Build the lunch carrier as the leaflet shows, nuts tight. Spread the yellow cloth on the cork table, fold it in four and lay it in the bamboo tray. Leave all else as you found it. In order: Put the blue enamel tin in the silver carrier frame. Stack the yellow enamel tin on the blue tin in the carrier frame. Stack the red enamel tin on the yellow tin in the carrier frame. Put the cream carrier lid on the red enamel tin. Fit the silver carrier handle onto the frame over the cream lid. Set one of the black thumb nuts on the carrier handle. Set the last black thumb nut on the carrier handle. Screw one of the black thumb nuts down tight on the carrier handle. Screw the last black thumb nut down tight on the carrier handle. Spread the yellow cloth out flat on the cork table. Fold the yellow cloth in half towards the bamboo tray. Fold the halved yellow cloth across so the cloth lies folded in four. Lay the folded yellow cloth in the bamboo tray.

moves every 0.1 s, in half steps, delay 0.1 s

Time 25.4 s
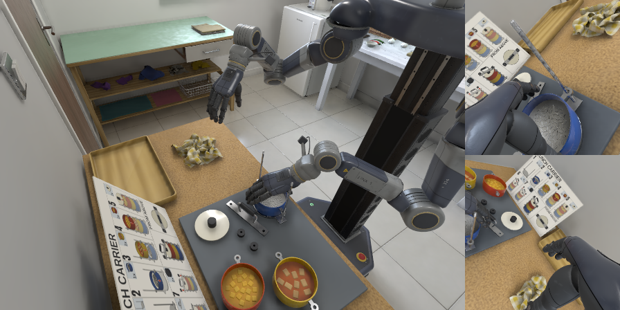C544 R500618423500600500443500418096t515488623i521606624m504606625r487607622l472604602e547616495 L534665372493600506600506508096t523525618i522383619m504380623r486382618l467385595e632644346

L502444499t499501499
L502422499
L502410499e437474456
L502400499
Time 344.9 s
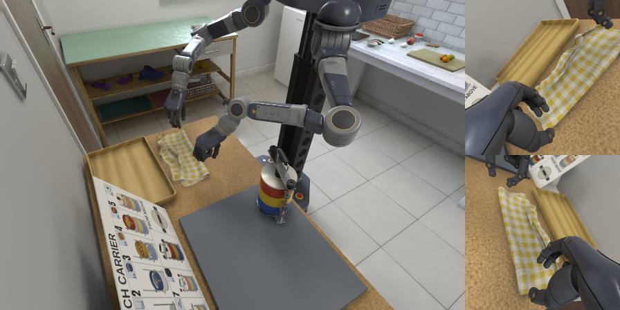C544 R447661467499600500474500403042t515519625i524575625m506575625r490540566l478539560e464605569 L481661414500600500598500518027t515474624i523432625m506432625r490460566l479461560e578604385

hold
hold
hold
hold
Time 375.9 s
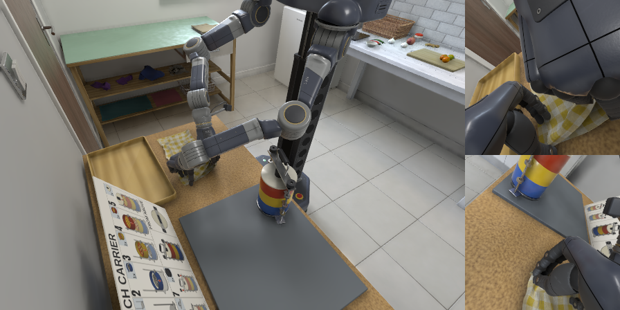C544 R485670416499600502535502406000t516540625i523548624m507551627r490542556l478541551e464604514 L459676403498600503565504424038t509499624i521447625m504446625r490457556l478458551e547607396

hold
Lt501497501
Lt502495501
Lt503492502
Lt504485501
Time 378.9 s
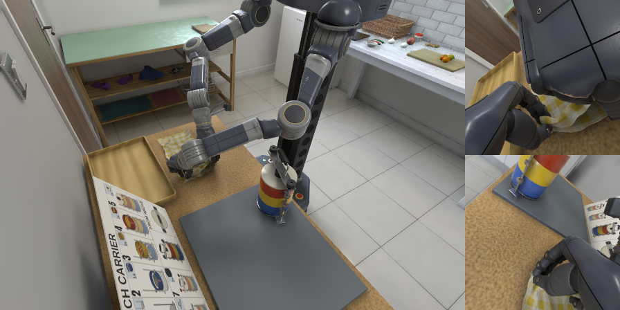C544 R485670416499600502535502406000t516540625i523548624m507551627r490542556l478541551e464603514 L459676403499600501565502424003t516465622i521447625m504446625r490457556l478458551e547606395

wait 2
L501504504t499501502i503503500m502504500r500503510l501503509
hold
L502504506t499500502
L502504506t500496501i501503500m500505500
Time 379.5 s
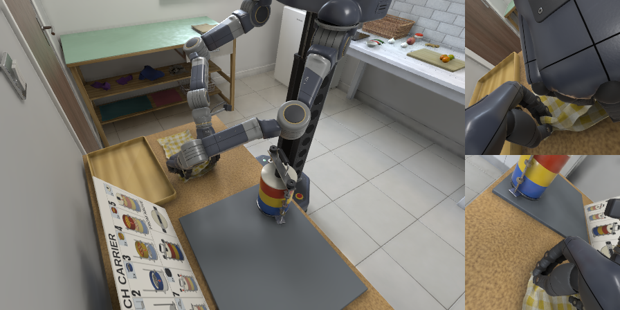C544 R485670416499600502535502406000t516540625i523548624m507551627r490542556l478541551e464603514 L458676404498600501565502424000t515465624i523450625m506449625r490460565l479461559e546606396

Lt500495500i500503500
Lt500494500
L501506504499500498500t500493498m500503498
Lt501484495i498506498m499507496r500500498l500500498
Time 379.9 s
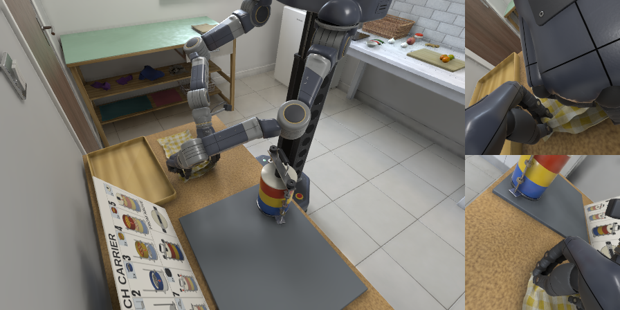C544 R485670416499600502535502406000t516540625i523548624m507551627r490542556l478541551e464603514 L458676404499600501565502424000t515465626i524452625m506451626r490460566l479461560e546606396

Lt502476491i496510496m499512494r500500497l501500497
Lt503474490i496511495m498513493
Lr500500497l501499497
Lt504475490r500500497
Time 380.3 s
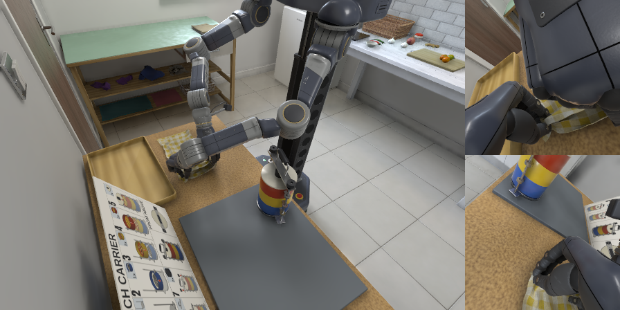C544 R485670416499600502535502406000t516540625i523548624m507551627r490542556l478541551e464604514 L458676404499600501565502424000t514463625i523452625m505452626r490460563l479461557e546606396

Ll500500498
Lr500500497l500500498
Lm497511494l500500498
L503504503r500499497l500499498
L503500503499500498500l500499498
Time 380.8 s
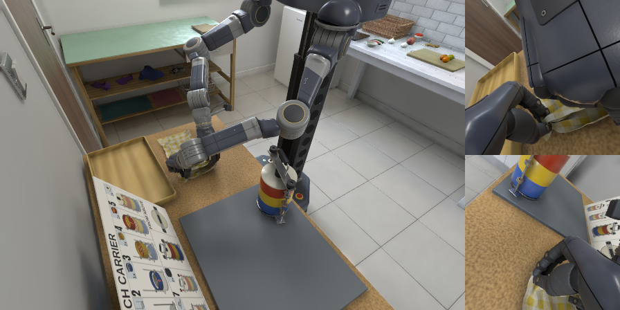C544 R485670416499600502535502406000t516540625i523548624m507551627r490542556l478541551e464603514 L458676404499600501565502424000t515463625i524452625m507452626r490460559l479460553e546606396

R501498502 L501494504497500499500r500499498
R501496502 L501488504r500499498
R499492504e496492501 L499480504l500499499
R498490507e495492504 L499474504r500499499
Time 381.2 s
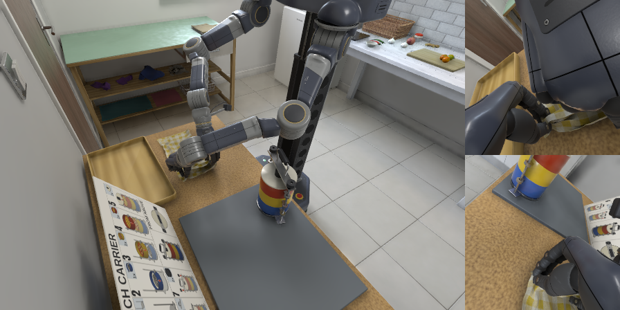C544 R485669416499600502535502406000t516540625i523548624m507551627r490542556l478541551e464603514 L458675404499600500565500424000t515463625i524452625m507452626r490459557l478459552e546606395

R499488509e494492506 L498472507r500498499
R498486511 L496470512
R497484509 L496470512
R498490507 L498482507
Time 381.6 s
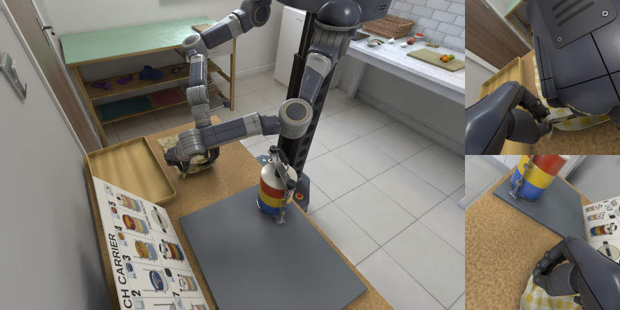C544 R484667418499600502535502406000t516540625i523548624m507551627r490542556l478541551e462601516 L457670405499600500565500424000t515463625i524452625m507452626r490457556l478458551e547604394

L501494504
hold
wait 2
R496488512 L496490512
R488476521497498499500 L490482520e484486501
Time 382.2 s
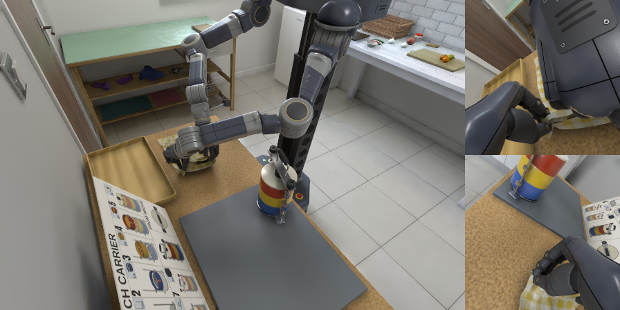C544 R484666418499600502535502406000t516540625i523548624m507551627r490542556l478541551e462601517 L457667406499600500565500424000t515463625i524452625m507452626r490457556l478458551e547603393

R482468529 L484476527
R480466534 L482474529
R479464537 L482472534
R476462542497498499500 L479472537
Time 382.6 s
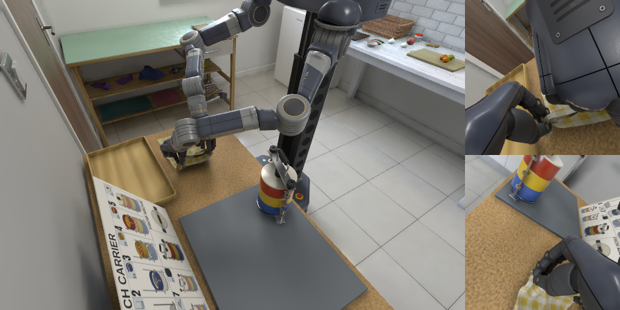C544 R481661423500600501535501407000t516540625i523548624m507551627r490542556l478541551e459599523 L454664410500600500565500424000t515463625i524452625m507452626r490457556l478458551e544600394

R472462548496496499500e486492551 L475472540
R467464553495498497500e489496561 L474476547
R464474561492498496500e495504567 L470484550
R462488563492496496500e503514571 L467492553500498500500
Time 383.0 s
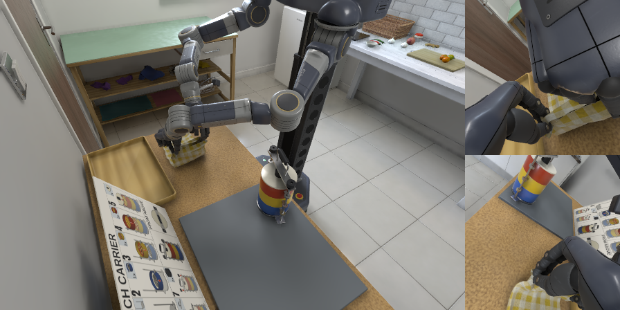C544 R474652433501600498537498407000t516540625i523548624m507551627r490542556l478541551e456598535 L448658419500600500565500424000t515463625i524452625m507452626r490457556l478458551e539598395

R462506563492496496500e512524568 L467504553500494500500
R464520561491496497500e519532563 L469516553500492500500
R465532558492496496500e524536557 L472524549500490500500
R468540555492496496500e527536548 L474528547500490500500
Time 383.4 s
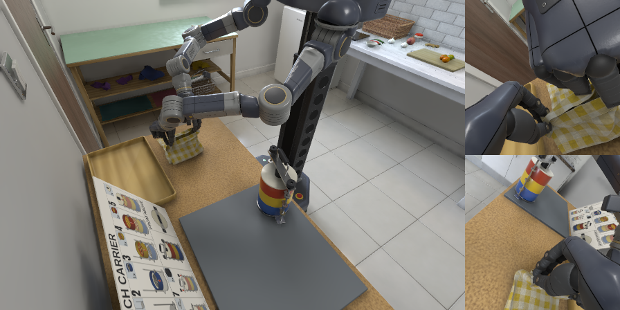C544 R465653446503600491539490408000t516540625i523548624m507551627r490542556l478541551e458603551 L440658431500600500567500426000t515463625i524452625m507452626r490457556l478458551e532597401

R469542553492498496500 L474528542500492500500
R470542550495498497500 L475528540501494502500
R473540545497498499500 L479528537
R475536540497498499500 L482526534
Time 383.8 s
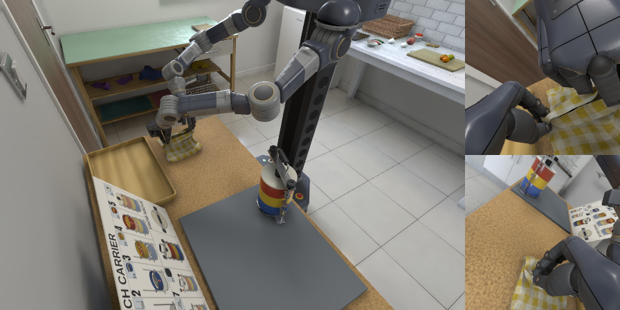C544 R458662458506599486541484410000t516540625i523548624m507551627r490542556l478541551e464610561 L434665440500600500572500430000t515463625i524452625m507452626r490457556l478458551e526599409

R478532535496498499500 L485522530
R481530532497498499500e514512510 L486520528498500501500
R484526529497500499500e509508508 L489518523
R487522525497500499500 L490514520
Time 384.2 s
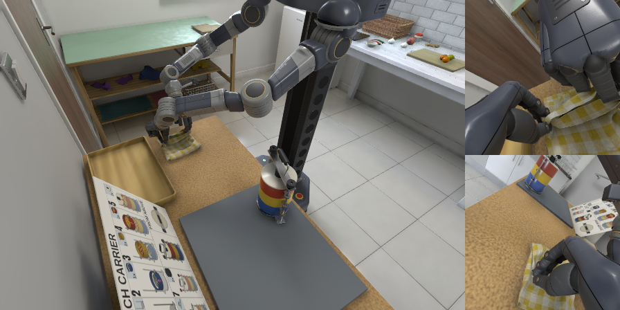C544 R452669465508598483542481411000t516540625i523548624m507551627r490542556l478541551e469615564 L430671447500600500572500431000t515463625i524452625m507452626r490457556l478458551e521601417

R490518520 L491512518
R491514516 L492510515
R497508509500498500500 L498506507
hold
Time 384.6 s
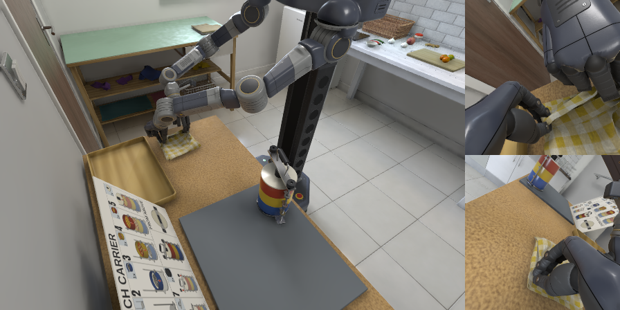C544 R450674470508598482541480411000t516540625i523548624m507551627r490542556l478541551e471616566 L427674451500600500572500431000t515463625i524452625m507452626r490457556l478458551e518601423

R502500499500500500500 L504498499
hold
Rm498486492
hold
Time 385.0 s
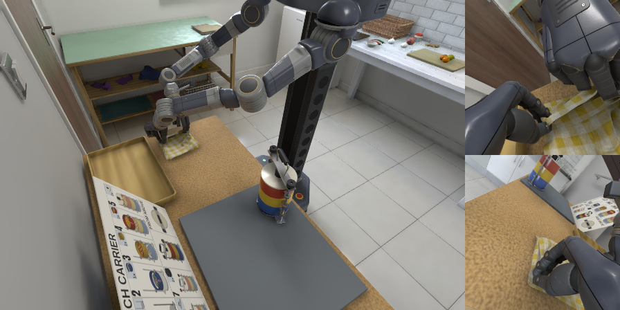C544 R449674471509598481542479412000t517540625i523548624m507551627r490542556l478541551e471617566 L427674451500600500572500431000t515463625i524452625m507452626r490457556l478458551e518602424

Rt501522491i499495498m498487493 Lt503477491i497510496m498510494
Rt500511495i500503500m499496496r500499502l500499501 L503498501t502487495i499501499m499501497r500502502l500501501
R503498501t498494499i501513502m499511499r500499503l501498506 Lt501503499i500488501m500486500r500502504l500501503
R501496502t497484500i502519502m498516499r500499506l501498505 L503496503t500512500i499481501m500480501r500502509l501502507
R501496504t498482500i501518501m499518499r500499505l500499504 L502496506t500515500i500480500m499480500r500501508l501502507
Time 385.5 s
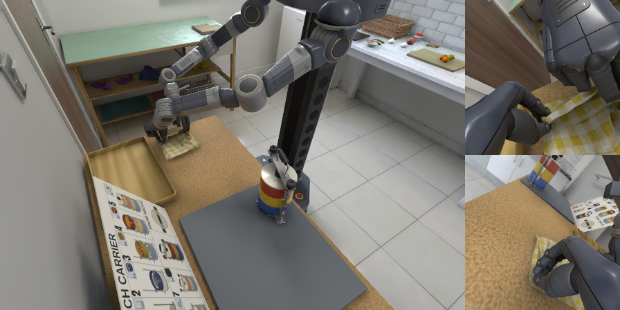C544 R449674471509598481542479412000t516540624i524555625m507555626r490541558l479540554e471617566 L427674451500600500572500431000t515462624i524447626m507446625r490459559l478459553e518602424

R499496504i500511500m499511499l500500502 L500496506i499486499m499489499
R499496504t500496500i499504500m500504500r500500502l500500502 L500496506t500505500i499494499m500497499
R499496504i499500500r500500502 L500496506t500501500i500499500r500500501
R499496504l500500502 L500496506
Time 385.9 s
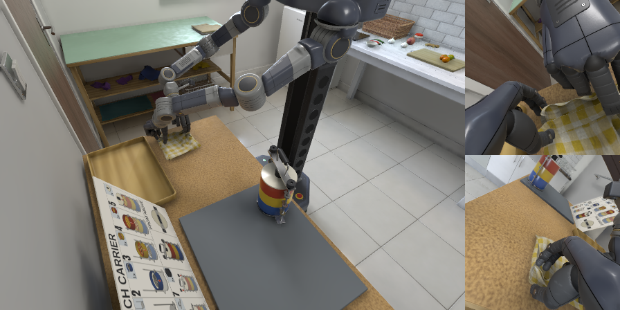C544 R449674472509598481542479412030t515524624i524570625m506570625r490541563l478539557e471617566 L426674453500600500572500431030t515476624i523431625m506431625r490459565l479461559e517601425

R497494505r500500502 L500496506t500499500
R500490506500502500500 L500490506500498500500
R502474506503504501500r500500502l501500501 L501474504500496500500e500486487
R505460503507508502500 L508458499500492500500e507480464
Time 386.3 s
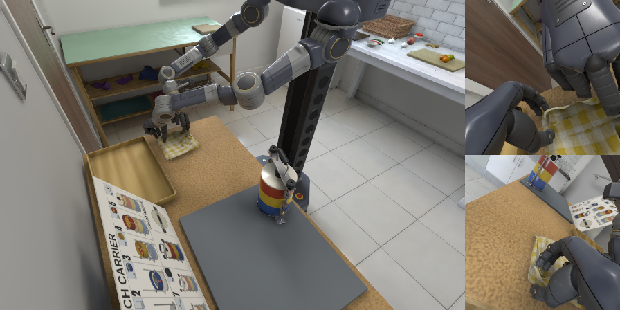C544 R448672473509598481541479411029t515525624i523569625m507569626r490541565l478539559e471616567 L425673454500600500573500431029t515475624i524431626m507431625r490459566l479461559e516601426

R511450502509514503500 L516448492500488500500e519478445
R518454502510520505500 L531448485500482500500
R520466502509528503500e497476528 L552460474500474500500
R520480502508532499500e500480525 L571472466500470500500
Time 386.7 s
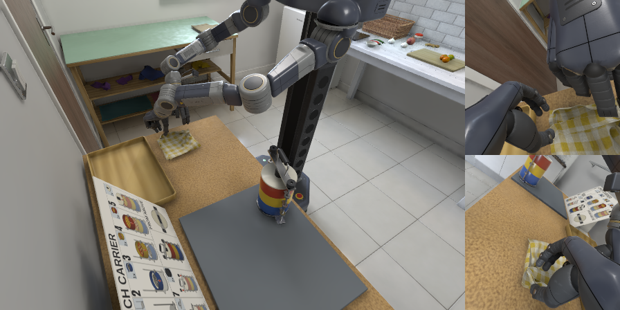C544 R450663474504599487530487406029t515525624i523569625m507569626r490541566l479539560e470611573 L429662452500600499580500440029t515475624i524431626m507431625r490459566l479461559e520596414

R522488501506532500500e503486522 L580480462502468499500
R523490501506534500500e504488520 L583484464502466499500
R526490502506534500500 L585486463502466499500
R526492502506534498500 L585484463502466499500
